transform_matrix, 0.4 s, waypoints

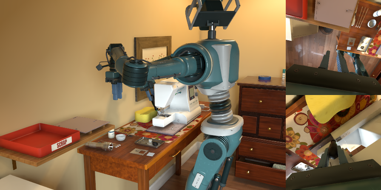R 513 -296 949, -29 -15 -94, -29 -93 24, 25. L 357 329 1098, 0 0 -100, -1 -100 0, 23. Base. Camera -393 1389 1382, 49 -85 -21, -87 -50 -2
right matrix: 0.910 -0.292 -0.294 0.513 -0.346 -0.926 -0.151 -0.296 -0.228 0.240 -0.944 0.949; gripper: 0.025
left matrix: 1.000 -0.006 0.003 0.357 -0.006 -1.000 0.001 0.329 0.003 -0.001 -1.000 1.098; gripper: 0.023
base: 0.000 0.000 0.000

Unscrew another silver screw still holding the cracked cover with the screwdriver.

right matrix: 0.924 0.250 -0.290 0.513 0.214 -0.965 -0.149 -0.295 -0.317 0.075 -0.945 0.950; gripper: 0.000
left matrix: 1.000 -0.006 0.003 0.357 -0.006 -1.000 0.001 0.328 0.003 -0.001 -1.000 1.098
